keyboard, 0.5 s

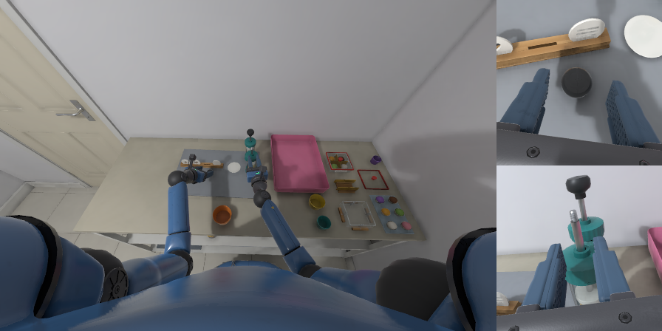R 26 650 508, -15 4 99, 99 0 15, 30. L -231 752 501, 28 70 65, 91 2 -42, 58. Base. Camera 834, 0 81 58, 100 0 0

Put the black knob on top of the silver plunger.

R> a1 r1 w5 L> a1 f4 w1 q1 l1
